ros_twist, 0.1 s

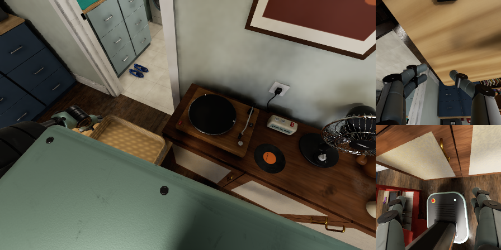R 169 -175 765, 48 34 -81, 0 -92 -39, 126, tips 0 -75 146, 12 74 147, -12 74 147. L 297 647 917, 20 36 -91, -87 50 1, 43, tips 0 31 145, 12 -29 146, -12 -30 146. Base. Camera 109 25 1669, 44 17 -88, 37 -93 0

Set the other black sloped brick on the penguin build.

right_twist: {linear: {x: 0.000, y: 0.000, z: 0.000}, angular: {x: 0.00, y: 0.00, z: 0.00}}
right_gripper: {position: 0.126}
right_thumb: {thumb_x: 0.000, thumb_y: 0.000, thumb_z: 0.000}
right_index: {index_x: 0.000, index_y: 0.000, index_z: 0.000}
right_middle: {middle_x: 0.000, middle_y: 0.000, middle_z: 0.000}
left_twist: {linear: {x: -0.101, y: -0.141, z: -0.035}, angular: {x: -1.04, y: 0.63, z: 0.26}}
left_gripper: {position: 0.043}
left_thumb: {thumb_x: 0.000, thumb_y: 0.000, thumb_z: 0.000}
left_index: {index_x: 0.000, index_y: 0.000, index_z: 0.000}
left_middle: {middle_x: 0.000, middle_y: 0.000, middle_z: 0.000}
cmd_vel: {linear: {x: 0.000, y: 0.000}, angular: {z: 0.00}}
